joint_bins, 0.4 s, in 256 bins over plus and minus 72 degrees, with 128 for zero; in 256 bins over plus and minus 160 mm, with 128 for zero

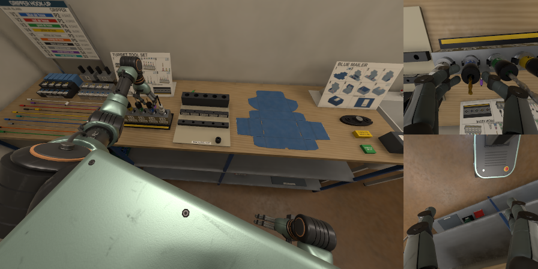R joints -36 10 135 8 -98 -83, 226 -258 47, 1 0 -100, 1 100 0, 126, tips 0 -75 146, 12 74 147, -12 74 147. L joints 35 41 62 33 -103 -95, 527 563 169, 0 0 -100, -23 97 0, 38, tips 0 28 145, 12 -27 147, -12 -26 146. Torso joints 869. Base. Head 24 57. Camera 116 30 737, 50 23 -84, 41 -91 0

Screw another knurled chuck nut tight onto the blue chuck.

128 128 128 128 128 128 255 128 128 128 128 128 128 128 128 128 128 128 128 128 128 212 78 128 128 128 128 128 128 128 128 128 128 128 128 128 128 128
